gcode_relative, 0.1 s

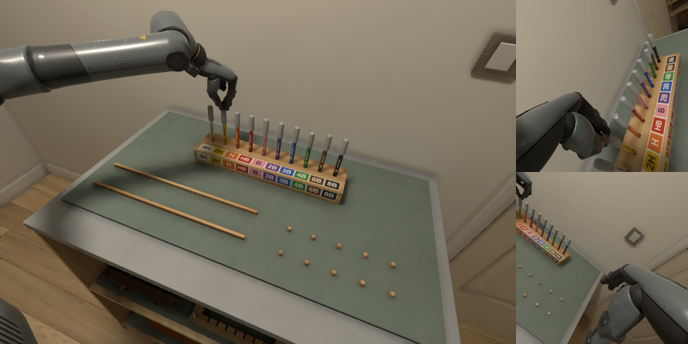R 565 -279 333, 0 1 -100, 92 38 0, 96, tips 17 -13 122, 29 106 123, 6 107 125, -18 107 121. L 648 362 189, 5 3 -100, -96 26 -4, 0, tips 16 -41 122, 24 -52 125, 6 -52 125, -14 -43 55. Base. Camera 209 -131 562, 56 46 -69, 66 -75 4

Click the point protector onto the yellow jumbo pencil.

T2 G91 G1 X-0.6 Y0.3 Z-5.4
T2 M100 (thumb) 0.8 -5.6 -2.5
T2 M100 (index) -0.5 4.4 -1.4
T2 M100 (middle) 0.0 3.2 -2.1
T2 M100 (ring) 0.0 0.7 1.1
